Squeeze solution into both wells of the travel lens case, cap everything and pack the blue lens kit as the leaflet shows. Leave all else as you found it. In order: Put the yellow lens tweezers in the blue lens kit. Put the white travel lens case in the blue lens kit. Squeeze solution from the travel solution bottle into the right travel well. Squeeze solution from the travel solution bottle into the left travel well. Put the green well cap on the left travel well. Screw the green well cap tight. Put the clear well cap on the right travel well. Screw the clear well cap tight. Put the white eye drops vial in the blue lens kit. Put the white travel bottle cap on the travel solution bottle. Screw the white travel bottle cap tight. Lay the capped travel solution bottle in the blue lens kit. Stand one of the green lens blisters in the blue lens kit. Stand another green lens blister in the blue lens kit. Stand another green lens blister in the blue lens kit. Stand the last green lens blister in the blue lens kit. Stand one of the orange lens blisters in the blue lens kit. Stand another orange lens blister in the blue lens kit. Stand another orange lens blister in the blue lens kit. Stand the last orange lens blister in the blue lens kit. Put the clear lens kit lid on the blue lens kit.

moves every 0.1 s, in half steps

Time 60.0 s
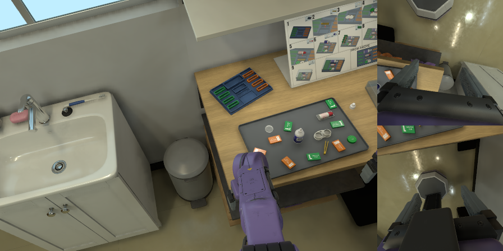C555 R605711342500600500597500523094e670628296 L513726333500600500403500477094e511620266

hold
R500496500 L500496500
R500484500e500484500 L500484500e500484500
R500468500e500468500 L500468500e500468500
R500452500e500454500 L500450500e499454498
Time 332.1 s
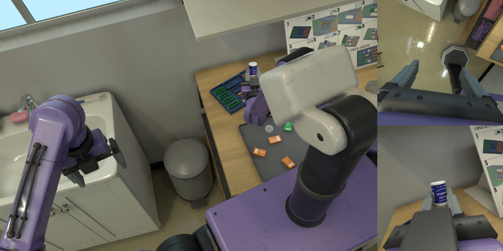C555 R532724466507503600600500493030e548644385 L426658331500600500592500539094e405643260

hold
hold
hold
hold
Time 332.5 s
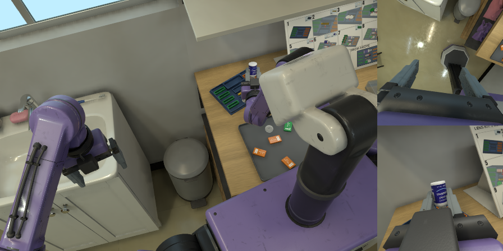C555 R532724466507503600600500493030e548644385 L426658331500600500592500539094e405643260

hold
hold
hold
hold
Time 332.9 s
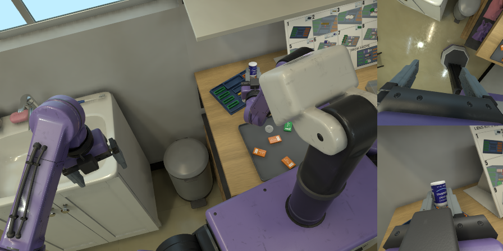C555 R532724466507503600600500493030e548644385 L426658331500600500592500539094e405643260

hold
hold
hold
hold
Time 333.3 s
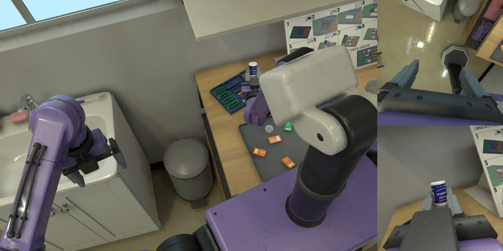C555 R532724466507503600600500493030e548644385 L426658331500600500592500539094e405643260

hold
hold
hold
hold
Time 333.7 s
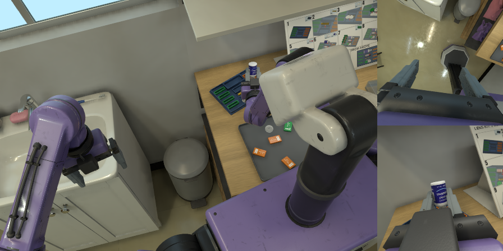C555 R532724466507503600600500493030e548644385 L426658331500600500592500539094e405643260

hold
hold
hold
hold
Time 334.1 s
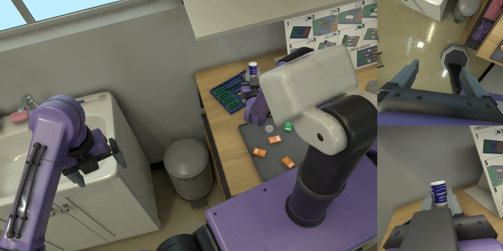C555 R532724466507503600600500493030e548644385 L426658331500600500592500539094e405643260

hold
hold
hold
hold
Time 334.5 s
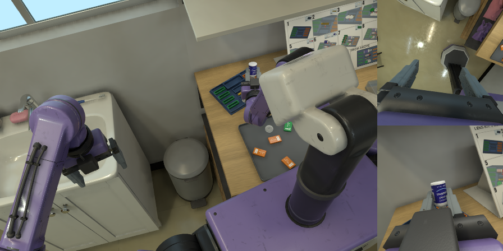C555 R532724466507503600600500493030e548644385 L426658331500600500592500539094e405643260

hold
hold
hold
hold
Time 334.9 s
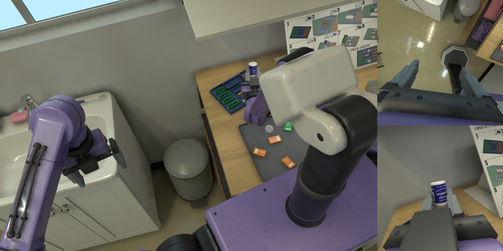C555 R532724466507503600600500493030e548644385 L426658331500600500592500539094e405643260

hold
hold
hold
hold
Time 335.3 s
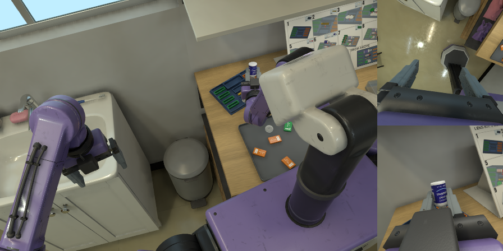C555 R532724466507503600600500493030e548644385 L426658331500600500592500539094e405643260

hold
hold
hold
hold
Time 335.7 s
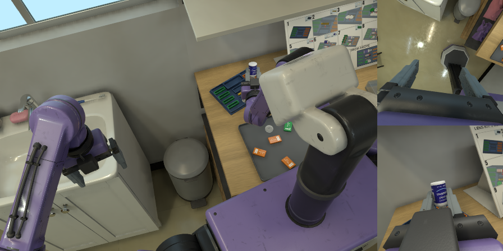C555 R532724466507503600600500493030e548644385 L426658331500600500592500539094e405643260

hold
hold
hold
hold
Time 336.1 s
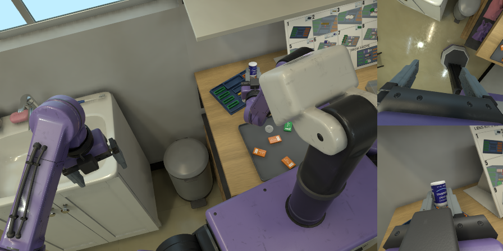C555 R532724466507503600600500493030e548644385 L426658331500600500592500539094e405643260

hold
hold
hold
hold
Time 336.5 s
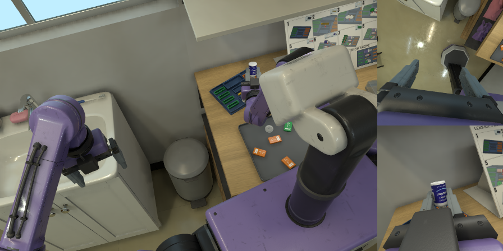C555 R532724466507503600600500493030e548644385 L426658331500600500592500539094e405643260

hold
hold
hold
hold
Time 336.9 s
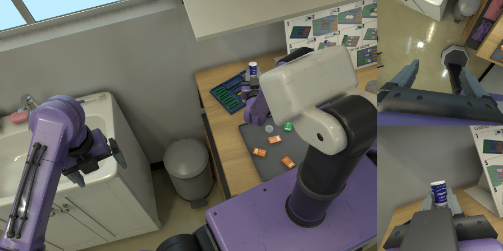C555 R532724466507503600600500493030e548644385 L426658331500600500592500539094e405643260

hold
hold
hold
hold
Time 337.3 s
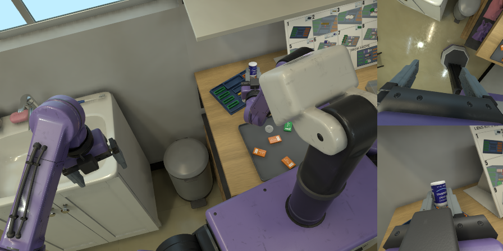C555 R532724466507503600600500493030e548644385 L426658331500600500592500539094e405643260

hold
hold
hold
hold
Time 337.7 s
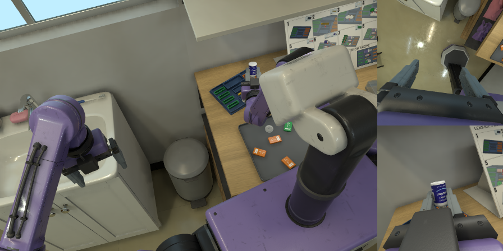C555 R532724466507503600600500493030e548644385 L426658331500600500592500539094e405643260

hold
hold
hold
hold
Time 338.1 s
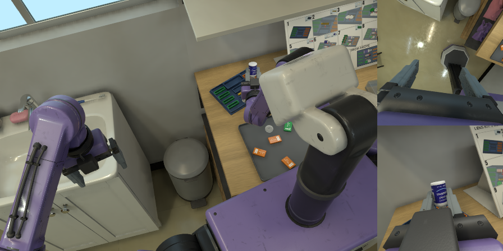C555 R532724466507503600600500493030e548644385 L426658331500600500592500539094e405643260

hold
hold
hold
hold
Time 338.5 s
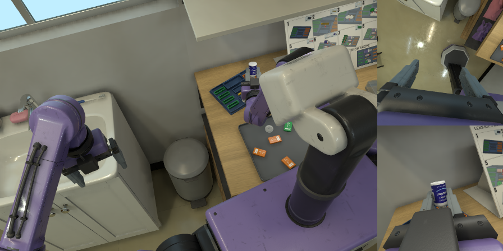C555 R532724466507503600600500493030e548644385 L426658331500600500592500539094e405643260

hold
hold
hold
hold
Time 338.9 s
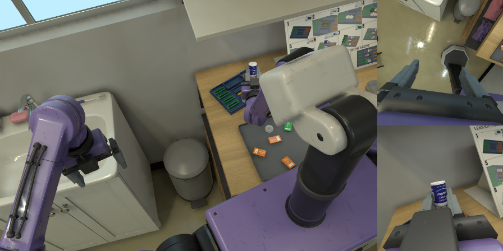C555 R532724466507503600600500493030e548644385 L426658331500600500592500539094e405643260

hold
hold
hold
hold
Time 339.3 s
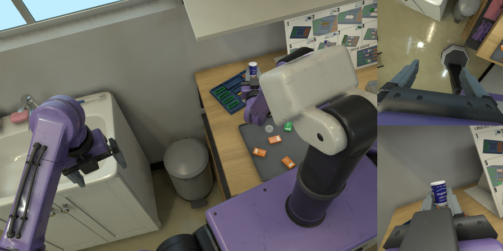C555 R532724466507503600600500493030e548644385 L426658331500600500592500539094e405643260

hold
hold
hold
hold
